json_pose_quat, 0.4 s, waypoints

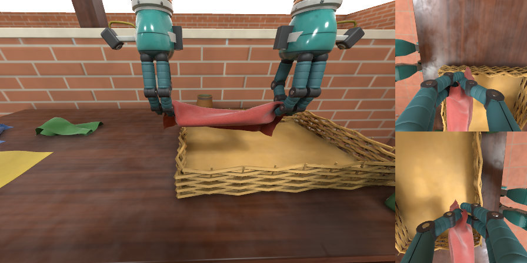R 458 -175 173, -2 0 -100, -100 -1 2, 0, tips 0 -6 143, 12 7 145, -12 7 146. L 458 66 173, -3 -1 -100, 100 1 -3, 0, tips 0 3 143, 12 -2 144, -12 -9 146. Base. Head 0 29. Camera 199 0 260, 88 0 -48, 0 -100 0
{"right": {"position": [0.458, -0.175, 0.173], "rotation": [0.007, 0.712, -0.703, -0.008], "gripper": 0.000, "thumb": [0.000, -0.006, 0.143], "index": [0.012, 0.007, 0.145], "middle": [-0.012, 0.007, 0.146]}, "left": {"position": [0.458, 0.066, 0.173], "rotation": [0.010, -0.702, -0.712, 0.014], "gripper": 0.000, "thumb": [0.000, 0.003, 0.143], "index": [0.012, -0.002, 0.144], "middle": [-0.012, -0.009, 0.146]}, "base": [0.000, 0.000, 0.000], "head": [0.001, 0.500]}

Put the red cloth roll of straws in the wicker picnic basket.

{"right": {"position": [0.458, -0.175, 0.174], "thumb": [0.000, 0.008, 0.136], "index": [0.012, -0.005, 0.140], "middle": [-0.012, -0.005, 0.140]}, "left": {"thumb": [0.000, -0.009, 0.136], "index": [0.012, 0.006, 0.140], "middle": [-0.012, 0.005, 0.140]}, "base": [0.002, -0.018, 0.000]}
